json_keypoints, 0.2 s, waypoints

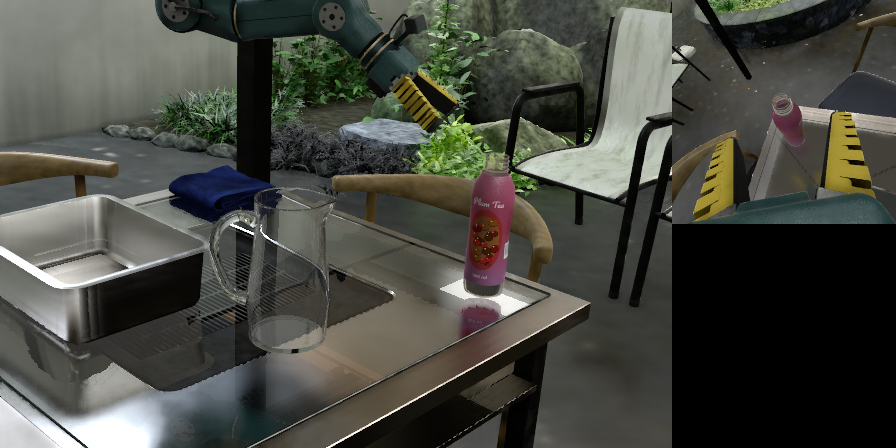R 538 189 285, 71 34 -62, 43 -90 0, 92. Camera 1356 -920 605, -64 68 -34, 72 70 4
{"arm": {"points": [453.6, 148.4, 360.0, 514.5, 239.4, 285.5, 562.3, 138.3, 285.1]}}

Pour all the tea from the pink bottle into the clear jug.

{"arm": {"points": [453.6, 148.4, 333.0, 514.5, 239.4, 258.5, 562.3, 138.3, 258.1]}}
